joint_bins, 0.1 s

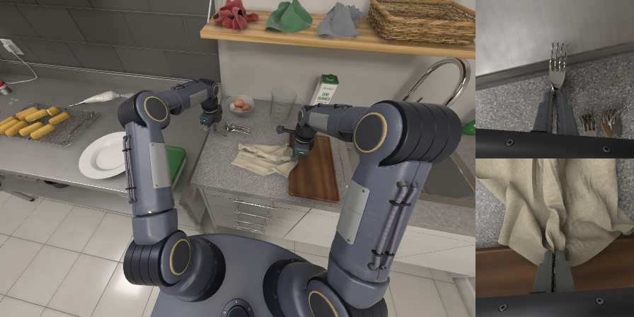R joints -27 44 -24 87 -5 55 102, 519 -133 44, 0 0 -100, 100 0 0, 2. L joints 8 54 13 58 -32 71 -97, 625 252 31, 0 0 -100, 96 -30 0, 5. Torso joints 540. Base. Head 11 54. Camera 46 15 635, 58 12 -81, 20 -98 0

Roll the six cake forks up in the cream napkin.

127 128 128 128 128 128 129 0 128 127 127 129 129 127 134 7 128 128 128 128 128 128
